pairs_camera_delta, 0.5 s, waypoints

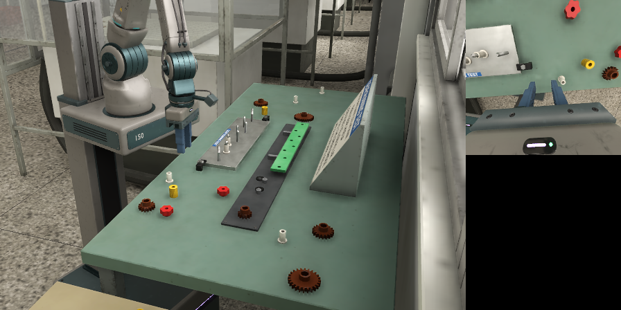R -133 -26 1311, 0 90 44, -33 41 -85, 32. Base. Camera 632, 0 -90 -43

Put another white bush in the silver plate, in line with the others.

position x=-38 y=+51 z=-23
